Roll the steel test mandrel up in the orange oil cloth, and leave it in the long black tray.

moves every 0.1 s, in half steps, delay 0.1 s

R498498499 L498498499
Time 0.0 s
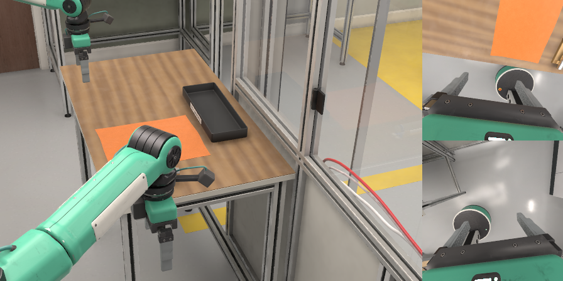C532 R476696471499600500531500405110e422656397 L410701668500600501531500405110e319635685

B502503502
B507510507
B514520513
B520531519
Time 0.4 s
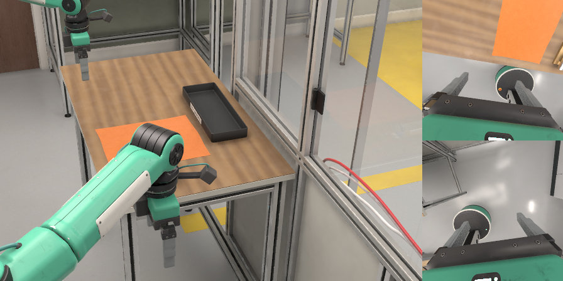C532 R478697475499600501532501405110e424655400 L409700671500600501532501405110e318635687

B526539525
B530546529
B533551533
B535554534
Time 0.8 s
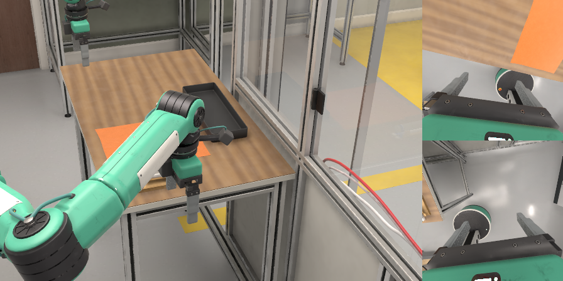C532 R488697509499600500539501408110e439655426 L404701698500600501540501408110e312635705

B535553534
B534552534
B531549532
B528543528
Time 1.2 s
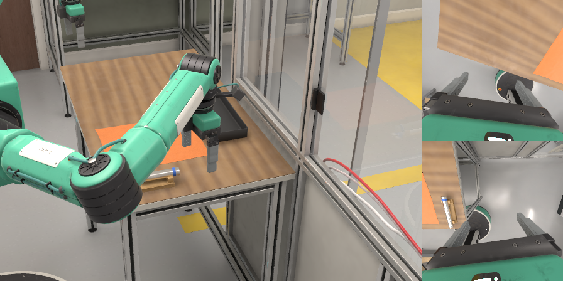C532 R496696552499600500549500413110e455655464 L393701732500600501549500413110e301635728

B524536523
B518527518
B511517511
hold
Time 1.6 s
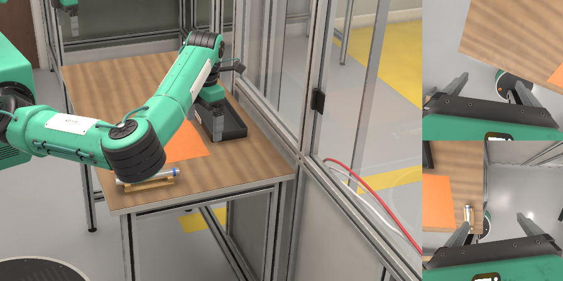C532 R498696579499600500554500416110e465656491 L384701752500600500554500416110e291635744

hold
hold
hold
hold
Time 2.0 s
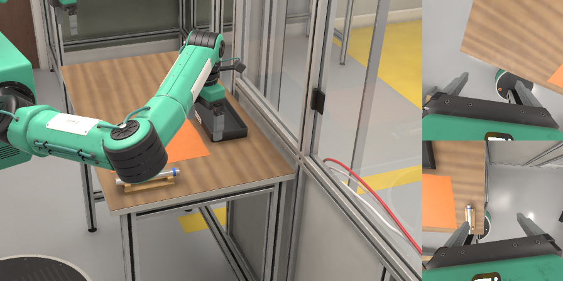C532 R498696579499600500554501416110e465656494 L383700751500600501555501416110e290635746

hold
hold
hold
hold
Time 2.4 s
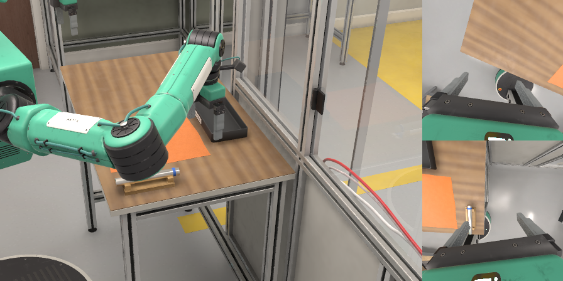C532 R498696580499600500554500416110e466655494 L383701752500600501555500416110e291635746

hold
hold
L496498500500498500500
L491498504500496500500
L483498508500492500500
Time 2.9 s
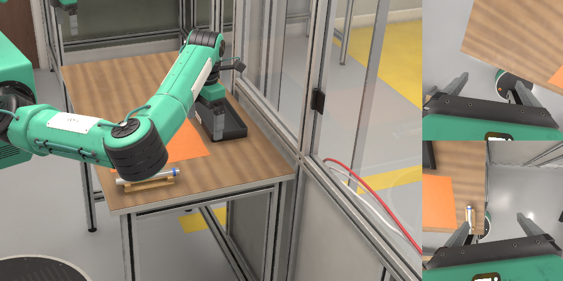C532 R499696580499600500554500416110e466655494 L383701752500600501555500417110e291635746

L478498512499486497500
L472496515499482497500
L465500518498478499500
L462502519498474499500
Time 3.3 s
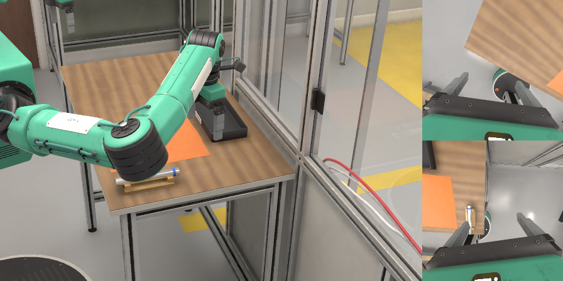C532 R498696580499600500554500416110e466655494 L378700755501600500564499424110e285639745

L461506518497472498500
L460508515494472499500
L461512513494470499500
L466518509494470499500
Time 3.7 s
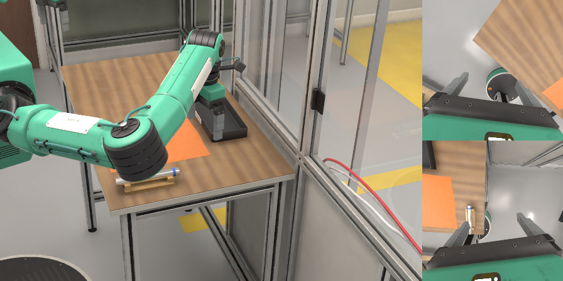C532 R498696580499600500554500416110e466656494 L370702759503600497579495439110e277649745

L473522505493470500500e478562505
L481524500490472501500e487568509
L488526497490474501500e495572511
L497524493492476502500e503574514
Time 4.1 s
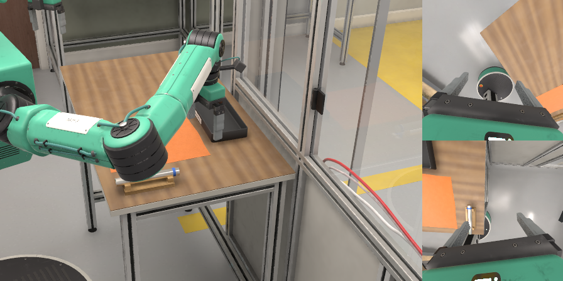C532 R498696580499600500554500416110e466656494 L365707761505599491591491458110e272663746

L505524489492478502500e513572517
L513524487493480503500e523576517
Re501496503 L521518485495484504500e532572520
L526514481495486504500e537562521
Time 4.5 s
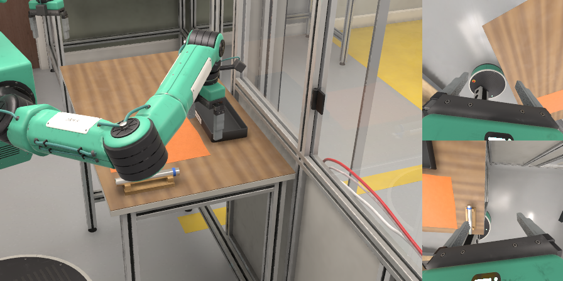C532 R498696580499600500554500416110e466655494 L367713759506599486596491474110e274678749

L532508480498488503500e546554521
L532506480498492503500e551546520
L529502483500494504500e548536518
L528500485501494506500e546526517
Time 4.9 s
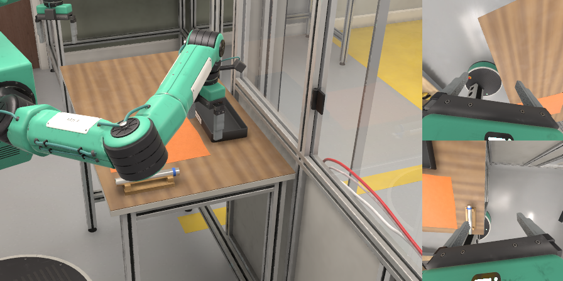C532 R499696580499600500554500416110e466655494 L374715755504599484598493482110e283689753

L526496485502494504500
L522496488
L516496489502498501500e528510508
L510496492502498501500
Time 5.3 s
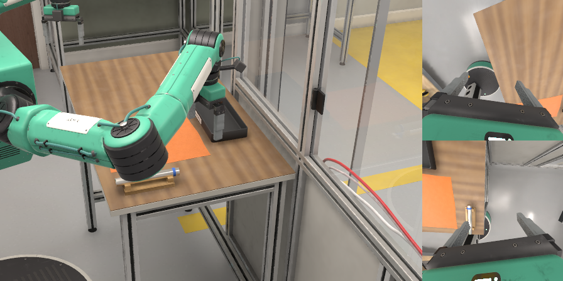C532 R499696580499600500554500416110e466655494 L379715752502599486599496486110e291694756

L506496494
hold
hold
hold
hold
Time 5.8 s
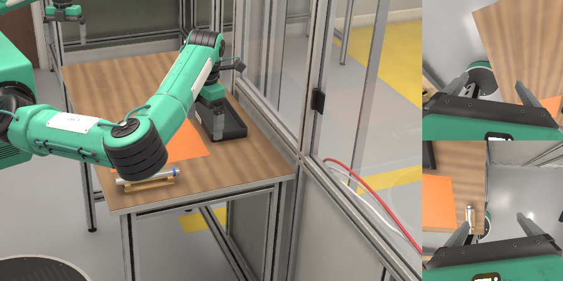C532 R498696580499600500554500416110e466655494 L381714751501599486599497486110e294694757

hold
L497498498
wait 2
L498498499
hold
R496500500500500500460 L501498498500500500460
R481512507500504500460 L517500492500496500460e525504506
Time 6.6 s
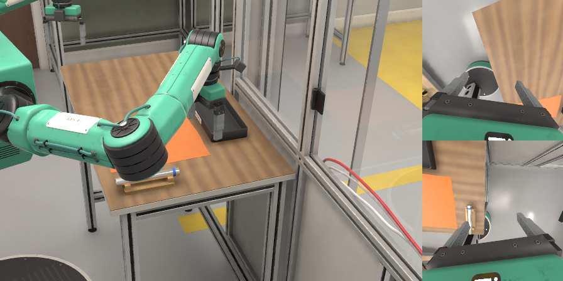C532 R499696580499600500554500416110e466655494 L380714751501599486599497486110e293694757

R466526517500506500460 L537502486499494502460e542504512
R448540526500510500500 L563506478499492502460e565504517
R434552534500512500500 L582508474498488499464e578496518
R425558538501514498500 L592508470498486499500e584490517
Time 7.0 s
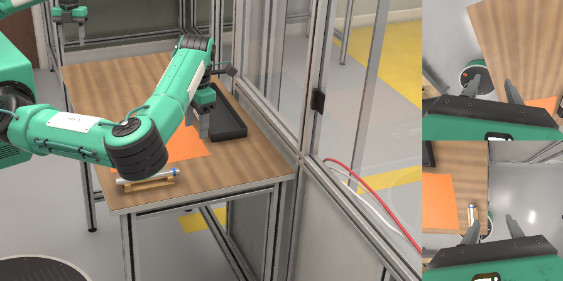C532 R492702583499600500550500414060e466655495 L389715749501599485600498490046e302695759

R422558538501514498500 L592508470497486501500e591498512
R422558538502514501500 L593508468497486501500e589494509
R423560539502514501500 L592510470498486499500e591498502
R429564538500514500500 L592508470500488500500e591508498
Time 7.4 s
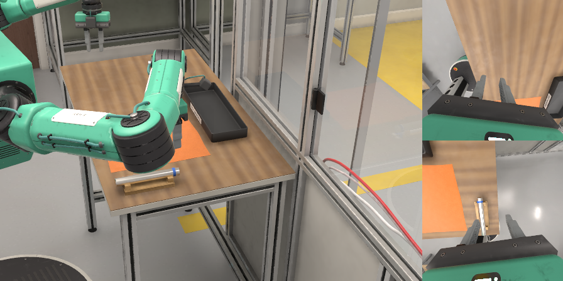C532 R476715592500600500541500409060e469654499 L409717743502599484600498501031e321693762

R437566533500512500500 L585508470500488500500e590512492
R456562522502508501500 L570506475498490499500e569510491
R476550508502504501500e519524522 L549504481498492499500e550504491
R489526503e513524510 L525500490
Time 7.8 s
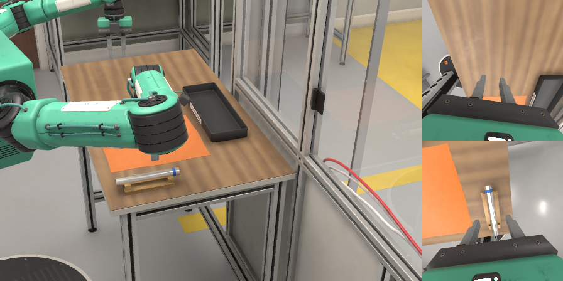C532 R463729599500600499533499406060e476652510 L428720737503598483600499510031e339695761

hold
hold
R498498499
hold
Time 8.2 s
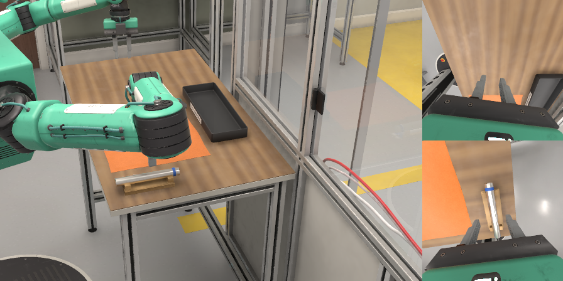C532 R461732599500600500532500405060e477655511 L431720736503598483599499512031e342695760

hold
R499520497500498500500
R500540496500496500500
R500556496e514538508
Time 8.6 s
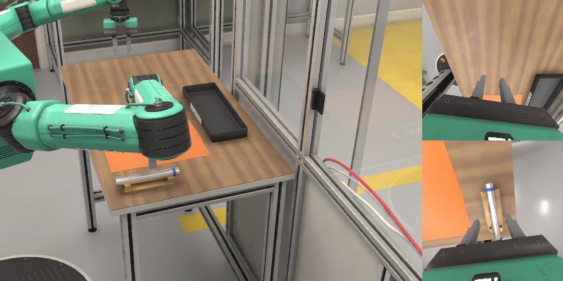C532 R462735599500600500533500406060e477655511 L431720736504598483599498512031e342695760

R499562497501498498500e515544507
R499554497
R499534497
R498516499
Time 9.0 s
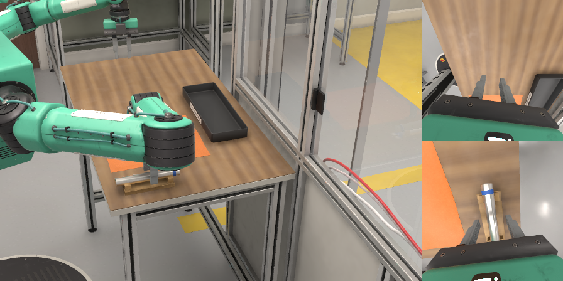C532 R462747598500600500534500406060e480663512 L431720736504598483599498512031e342695760

hold
hold
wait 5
R497498498500500500460
R497498498500500500460
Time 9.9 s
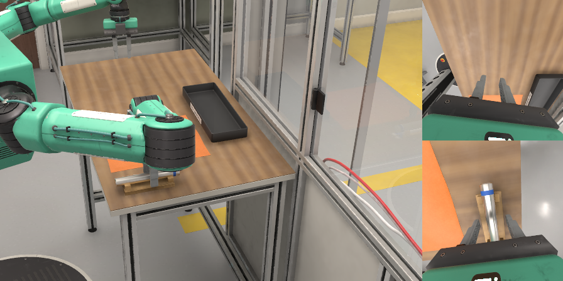C532 R462749598500600500534500406060e480664512 L431720736504598483599498512031e342695760

R498498499500500500460
R500498500500500500465
hold
hold
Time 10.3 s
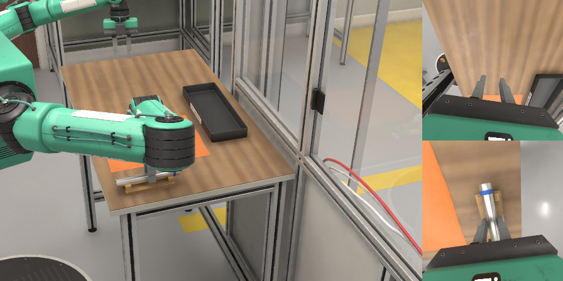C532 R462749598500600500534500406023e480664512 L431720736504598483599498512031e342695760

R497486501 L501498498
R497464501 L508500495500498500500
R499440506500506500500 L516502493500496500500
R502422520500514500500 L524502492500496500500
R505432534500524500500e507462530 L532502490498496499500
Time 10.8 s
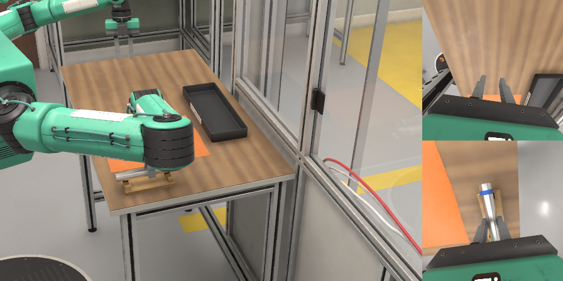C532 R462742599500600500533500405023e479662511 L433720735504598483599499513031e344695760

R507458542500532500500e514466546 L540506485498494499500
R508480547500534500500e518476554 L545508485500492500500
R508490547502534501500e517486556 L546506484500494500500
R508494547503534499500e515486554 L547504482500494500500
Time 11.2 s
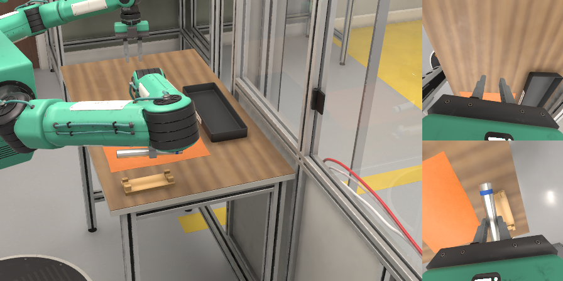C532 R464733607500600499511500401023e482655520 L442722733504598482598499517031e352696758

R506492546501536498500e515486554 L547504482498492499500
R506492546500536500500e514486553 L547504485498492499500
R508492547502534501500e510488551 L546506486500492500500
R508494547501534498500e510490551 L547506482500494500500
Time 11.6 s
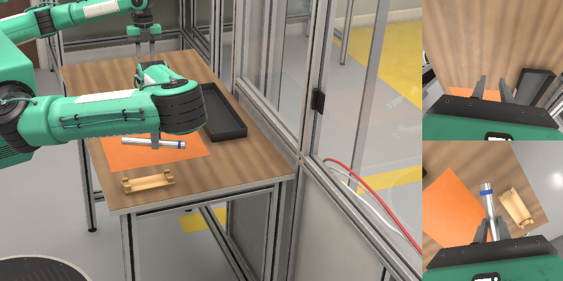C532 R466733618500600500484500401023e485652531 L453723729505598481597499522031e362696754

R508492547501536498500e509492553 L547504482498494499500
R506492546500536500500e508492552 L546506484498492499500
R506492546502534501500e505492548 L545512485500492500500
R509492546502534501500e504494547 L540520485500494500500
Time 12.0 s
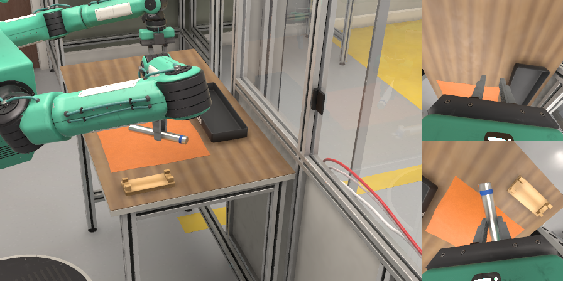C532 R468732628500600500458500409023e487650542 L463725726506598480596500528031e372696750

R509492546500534500500e503494552 L535526486500496500500
R506492546501534498500e501494550 L524532492501496498500
R505492548501534498500e501496550 L513532494
R506492546502534501500e501498548 L504528498
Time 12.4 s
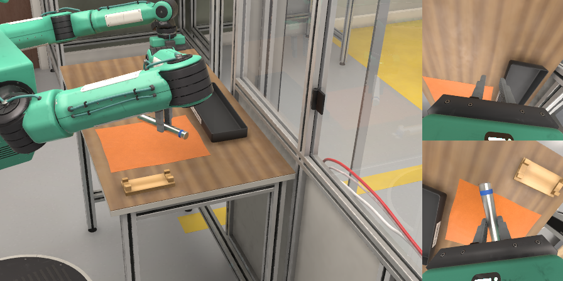C532 R470732639500600500436500423023e487648552 L472731723506598481595500531031e378698746

R508492547502536501500e498496548 L500520500498500499500
R509494546501536498500 L498512499
R507494545501534498500 L497504498500500500500
R506498546501534498500
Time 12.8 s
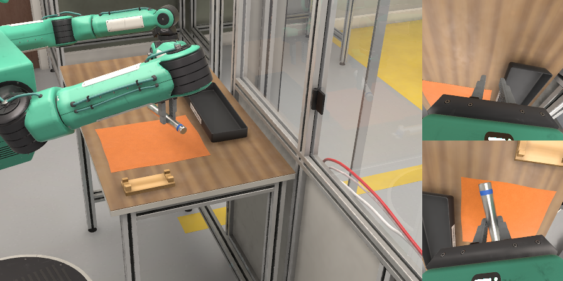C532 R472732649500600500418500443023e487647562 L472736723506598480595500532031e378700745

R506510546502534501500
R507524538502528501500
R505536522501518498500
R500532507501508498500 L498498499
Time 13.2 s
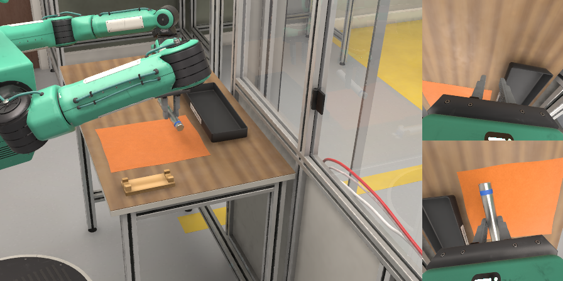C532 R474735659500600500406500465023e487649572 L472736723506598480595500532031e378700745

R497512501
hold
hold
R498494499
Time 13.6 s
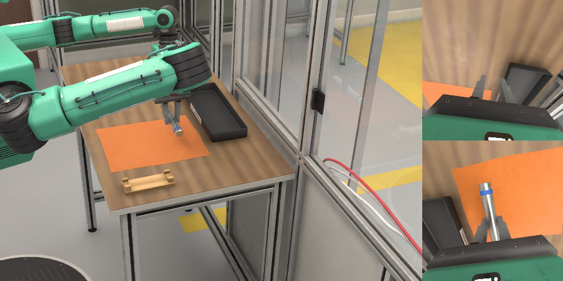C532 R475740660500600500405500468023e487651574 L472736723506598480595500532031e378700745

R499498497
R498512485
R497528475
R498542480e506520501
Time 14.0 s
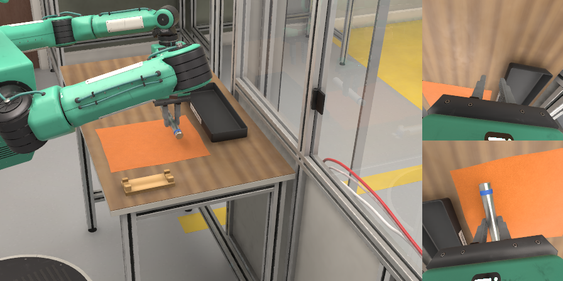C532 R474743658500600500405500468023e487652574 L472736723506598480595500532031e378700745

R498546492e505524510
R498540499e504526517
R497526501e503520511
R498508499e501510506
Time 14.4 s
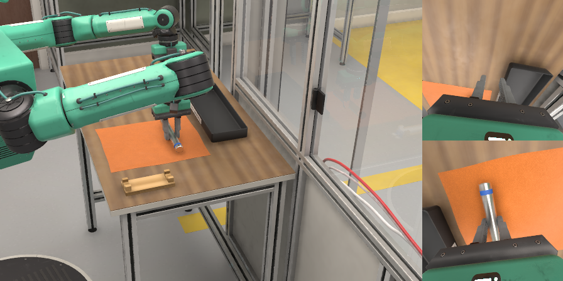C532 R474753657500600500405500468023e489656574 L472736723506598480595500532031e378700745

R498500496e501506503
Re501506503
hold
R498504499499500502510
R498504499500500500508
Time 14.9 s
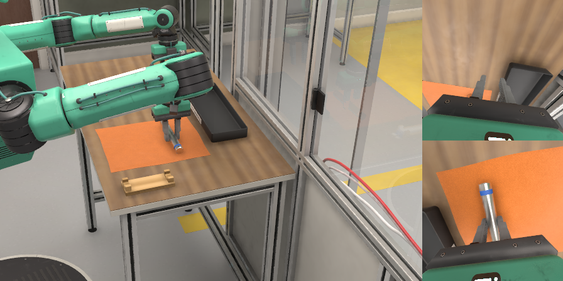C532 R474753657500600500405500468023e489657574 L472736723506598480595500532031e378700745

hold
hold
hold
hold
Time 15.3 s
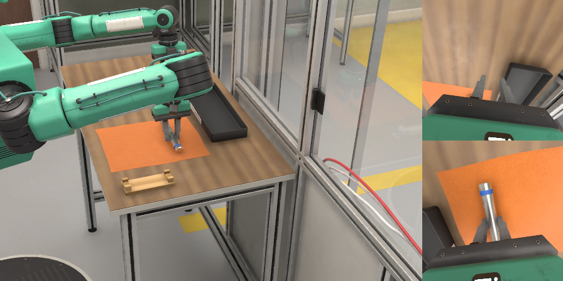C532 R474753657501600500405500468031e489657575 L472736723506598480595500532031e378700745

R498494499
R498472499 L500498493
R503448495502500501500 L503500480
R522446481506500501500 L512508444
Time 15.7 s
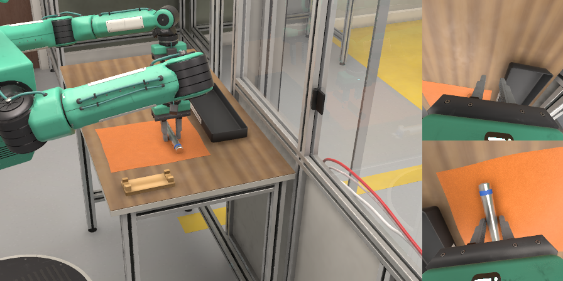C532 R474752657500600500405500468031e489656574 L472736723506598480595500532031e378700745

R545456467511500505500 L522516408
R565478453517500506500e507508413 L527520389
R575496448519500507500 L527520392
R572508449517500506500 L525526393e546514456
